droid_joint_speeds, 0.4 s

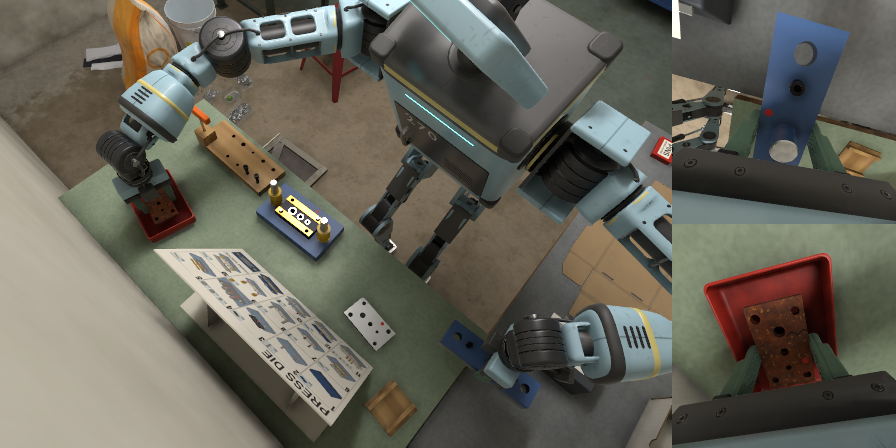R joints 114 38 -111 48 -76 74 -71, 634 -420 32, -1 0 -100, -98 19 1, 60. L joints 128 84 -113 129 -95 81 -38, 360 387 85, 1 0 -100, 99 11 1, 56. Torso joints 425. Base. Camera 690 226 938, -34 -29 -89, -72 70 4

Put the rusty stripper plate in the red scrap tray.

[-0.07, -0.03, 0.01, -0.05, 0.00, -0.05, -0.02, 0.55, 0.00, 0.00, 0.00, 0.00, 0.00, 0.00, 0.00, 0.58, 0.000, 0.000, 0.000, 0.000]
